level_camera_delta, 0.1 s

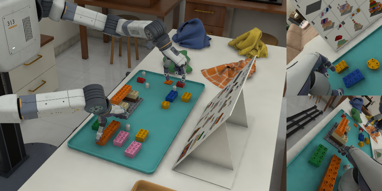R -113 770 996, 0 100 0, 40 0 92, 96, tips 15 -32 111, 21 124 112, 4 125 114, -13 125 110, -29 119 90. L 146 716 1273, 0 100 0, -90 0 44, 30, tips 15 -15 124, 15 -78 125, 6 -44 74, -10 -40 66, -21 -39 59. Camera 800, 1 53 85, 100 -2 0

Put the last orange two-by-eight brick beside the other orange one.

R500512500t500510507i500488509m500487509r500488509l501489509 L500500500500500500499t500500500i500500500m500500500r500500500l500500499
